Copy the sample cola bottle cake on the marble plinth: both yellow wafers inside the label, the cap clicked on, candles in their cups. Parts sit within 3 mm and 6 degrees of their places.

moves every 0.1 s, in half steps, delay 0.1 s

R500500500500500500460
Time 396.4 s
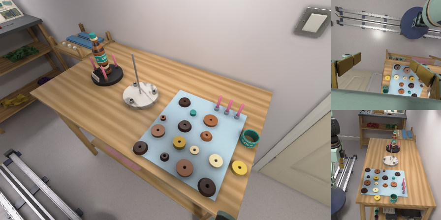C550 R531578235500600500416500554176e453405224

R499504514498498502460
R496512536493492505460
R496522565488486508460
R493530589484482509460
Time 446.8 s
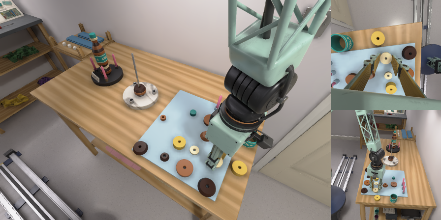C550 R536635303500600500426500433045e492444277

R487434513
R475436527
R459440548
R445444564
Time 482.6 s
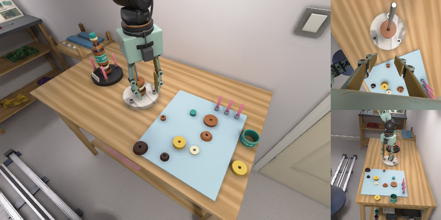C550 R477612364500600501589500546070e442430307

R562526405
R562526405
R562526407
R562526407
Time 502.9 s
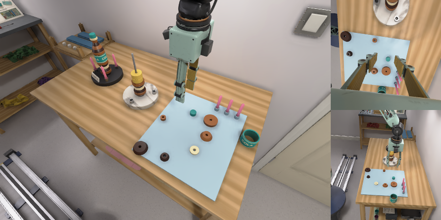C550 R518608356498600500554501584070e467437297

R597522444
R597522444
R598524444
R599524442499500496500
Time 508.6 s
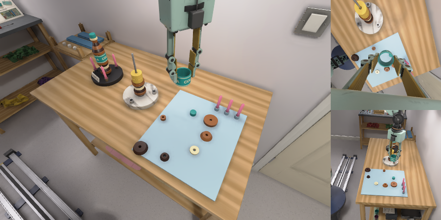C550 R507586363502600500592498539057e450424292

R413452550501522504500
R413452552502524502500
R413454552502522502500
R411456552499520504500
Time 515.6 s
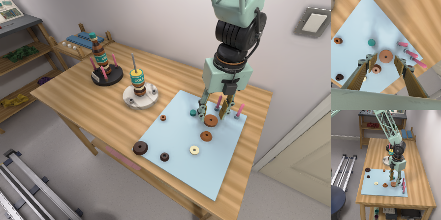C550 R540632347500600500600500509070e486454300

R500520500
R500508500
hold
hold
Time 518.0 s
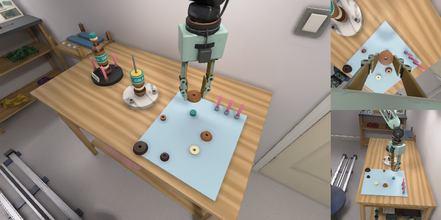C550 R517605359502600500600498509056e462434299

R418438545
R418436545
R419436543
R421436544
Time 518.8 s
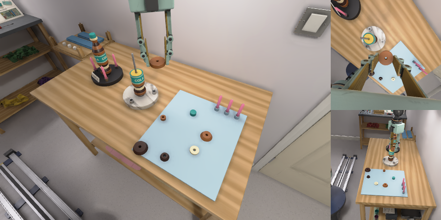C550 R484579377502600500600498509056e438422297

R413468548
R413484548
R430500540
R451510526
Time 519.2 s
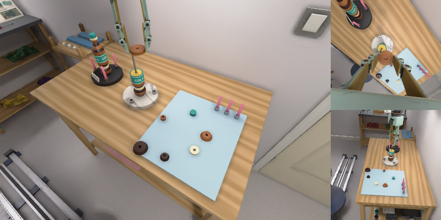C550 R465574387502600499600498509056e425420300

R475508513
hold
R500500500
hold
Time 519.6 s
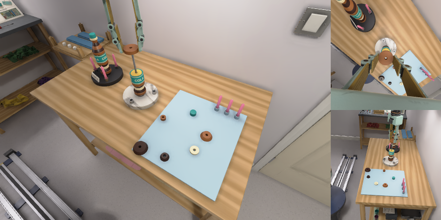C550 R461575389501600500600499509056e424420301

hold
hold
R500508500
R500518500
R500526500
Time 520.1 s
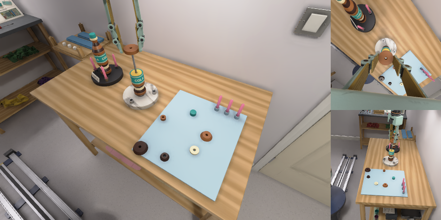C550 R461575389500600500600500509056e425421302

R500532498
R502554500
R502574500
R500582500
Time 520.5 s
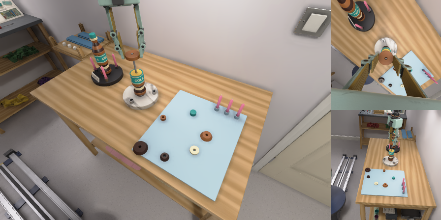C550 R462585389500600500600500509056e427425307

R498572498
R500550500
R500530500
R500512500
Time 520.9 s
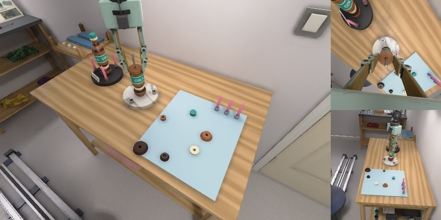C550 R462598389500600500600500509056e429430313

hold
hold
hold
R500500500500500500513
hold
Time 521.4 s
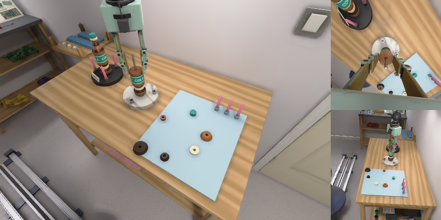C550 R462600389500600500600500509056e430430313

hold
hold
hold
hold
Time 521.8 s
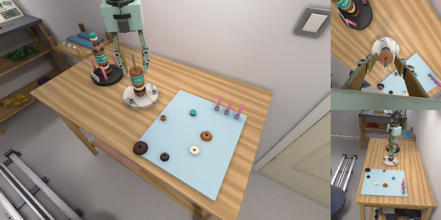C550 R462600389500600500600500509070e430430313

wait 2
R501490478
R504480454
R508480428
R509494414
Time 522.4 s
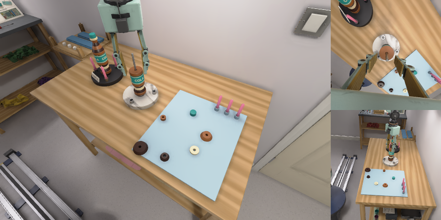C550 R462597380501600501600499509070e429425307

R507520403
R508538399
R510552402
R510552402
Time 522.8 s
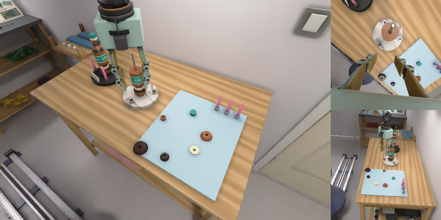C550 R464604360500600501600500509070e433422300

R508550401
R508550399
R510552400
R510552402
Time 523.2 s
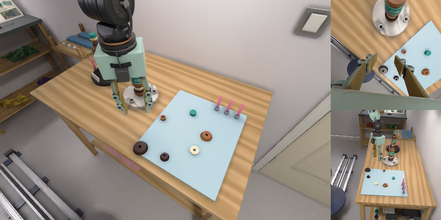C550 R466613341500600501600500509070e438422297

R509550406
R507544411
R506536428
R503526449
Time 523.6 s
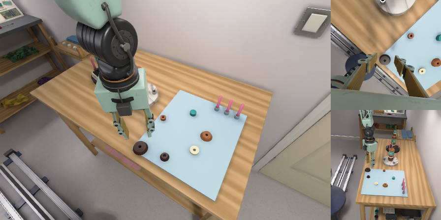C550 R468623322500600501600500509070e447425295

R501512476
R500504492
hold
hold
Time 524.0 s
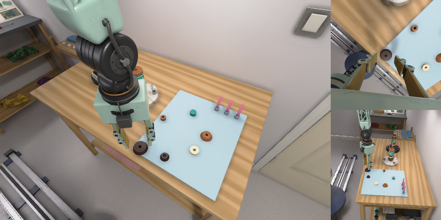C550 R468626317500600501600500509070e451426295

hold
hold
R502516502
R502530502
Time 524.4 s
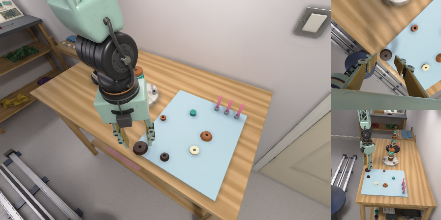C550 R468627317500600500600500509070e451427296

R502540502
R498536500
R500528500
R500520500
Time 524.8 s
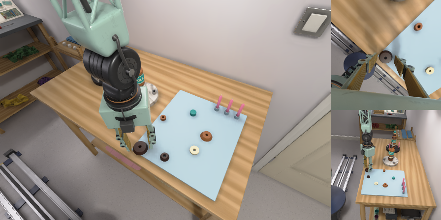C550 R468635318500600500600500509070e456433302

R500508500
hold
hold
hold
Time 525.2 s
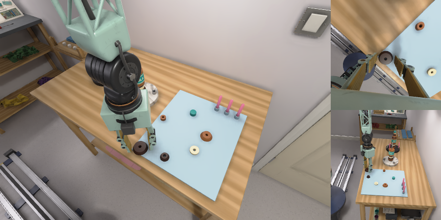C550 R468636318500600500600500509070e456434303

R500500500500500500477
hold
hold
hold
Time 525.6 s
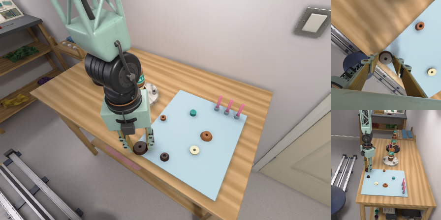C550 R468636318500600500600500509054e456434303

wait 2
R500498500
R500496500500500500490
R500494500
R500492500
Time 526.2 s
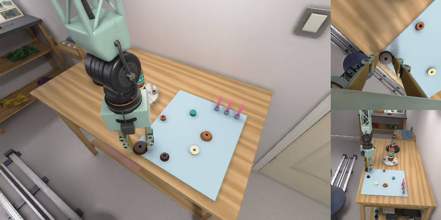C550 R468635317500600500600500509054e456434303

R500490500
R500488500
hold
hold
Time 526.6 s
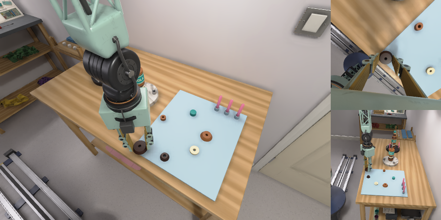C550 R468633317500600500600500509051e455432301

hold
hold
R500478500
R499456504
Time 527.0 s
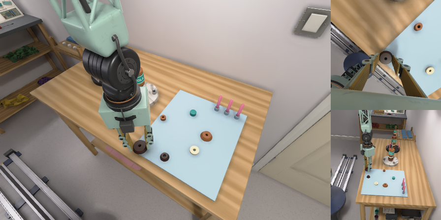C550 R468633317500600500600500509051e454431300

R498436518
R497432540
R495428560
R494426574
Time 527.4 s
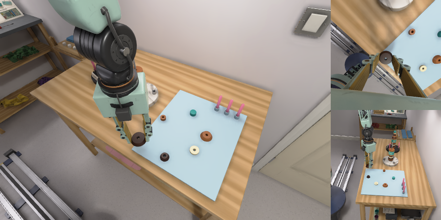C550 R467619323501600500600499509051e444421293

R492428582
R492428584
R492428584
R493426585
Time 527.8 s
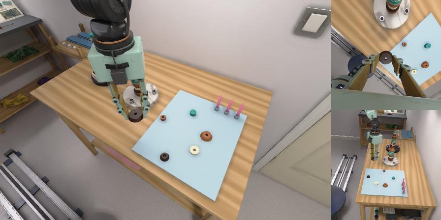C550 R466606338501600499600499509051e436417291

R492426584
R492428584
R493426585
R493428585
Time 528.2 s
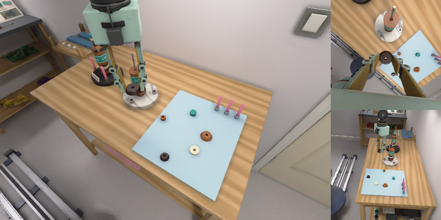C550 R465590355501600499600499509051e428414289

R493434589
R491446594
R491468594
R492488590
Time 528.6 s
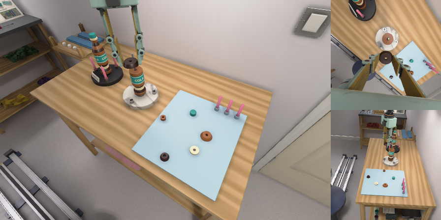C550 R463575373500600499600500509051e424415292

R495506571
R495510550
R498508526
hold
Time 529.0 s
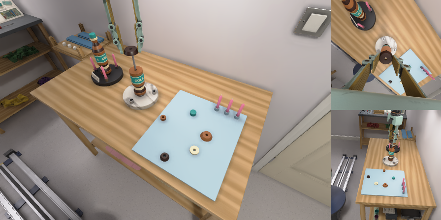C550 R462575388500600498600500509051e425420301

hold
hold
hold
R500508500
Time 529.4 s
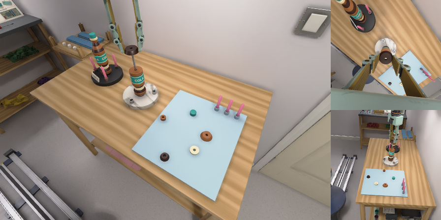C550 R462575389500600500600500509051e425420301

R500518500
R500526500
R500530498
R500544500
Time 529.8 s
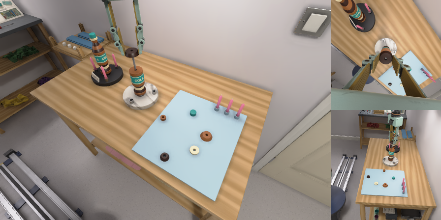C550 R462579389500600500600500509051e426422304

R500560500
R500566500
R500562500
R500546500
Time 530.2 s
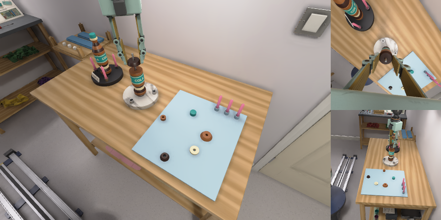C550 R462589389500600499600500509051e428426308

R500528498
R500512498
hold
hold
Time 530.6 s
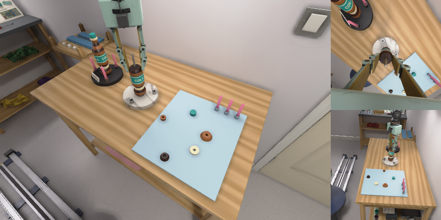C550 R462596389500600500600500509051e429429312

R500500500500500500500
hold
hold
hold
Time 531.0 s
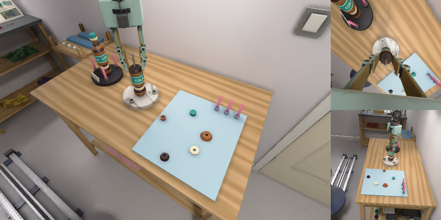C550 R462596389500600500600500509051e429429311

R500500500500500500518
hold
hold
hold
hold
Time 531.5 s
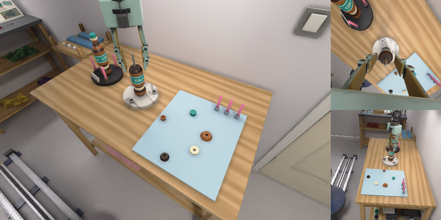C550 R462596389500600500600500509070e429429311

hold
R503492478
R508486455
R521486433
R538498429
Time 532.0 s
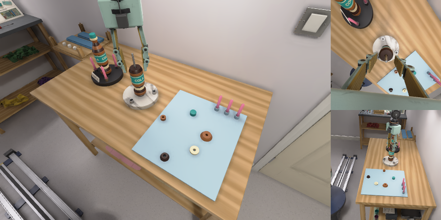C550 R463594383500600501600500509070e430425306

R560516431
R576530437
R585540441
R585540439
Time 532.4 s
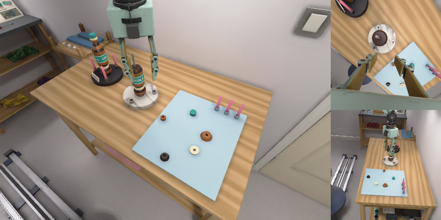C550 R474597371499600501600500509070e436424301

R585542441
R585542441
R585540441
R585540439
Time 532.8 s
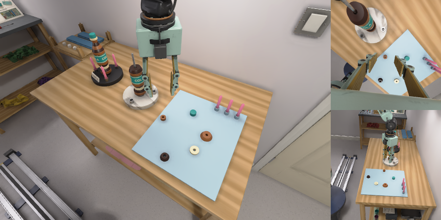C550 R494607356498600501600502509070e453429298

R585542439
R587542439
R587542441
R585540441
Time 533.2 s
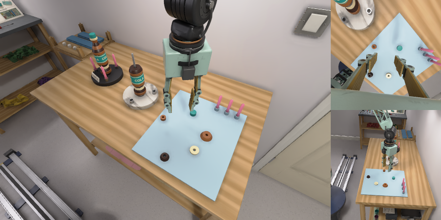C550 R512616343498600501600502509070e468435294

R582540443
R580536446
R563530457
R544522469
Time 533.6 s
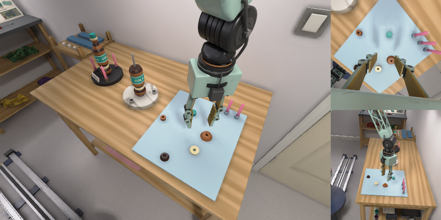C550 R527623333498600501600502509070e478440290

R522510484
hold
hold
hold
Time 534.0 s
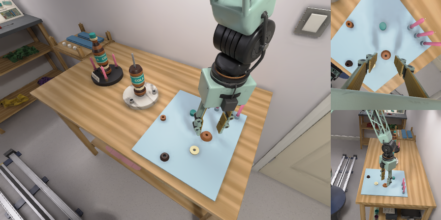C550 R533626328499600501600501509070e482442288

hold
R500516500498500500489
R500532502
R502542502
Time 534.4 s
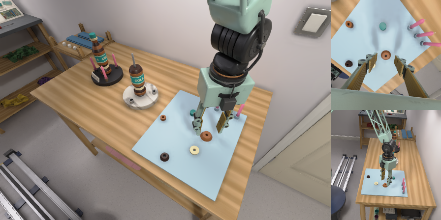C550 R533628329499600500600501509068e484445290

R500538500
R500530500
R500520502
R500508500
